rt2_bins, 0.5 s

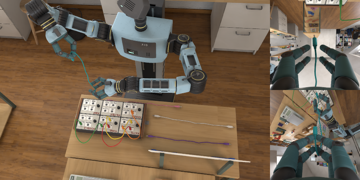R 438 -194 553, 36 57 -74, -84 54 0, 1, tips 19 -8 131, 19 10 131, -19 6 130, -19 -5 131. L 440 -156 276, 13 -94 -32, 99 13 0, 23, tips 19 20 131, 19 -20 131, -19 -20 131, -19 19 131. Base. Camera 965 296 1383, -45 -19 -87, -26 96 -8

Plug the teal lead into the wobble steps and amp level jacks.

0 128 128 128 128 128 128 255 128 128 128 128 128 128 128 128 128 128 128 128 127 130 128 128 128 126 224 128 123 128 128 131 128 128 131 128 128 125 128 128 128 128
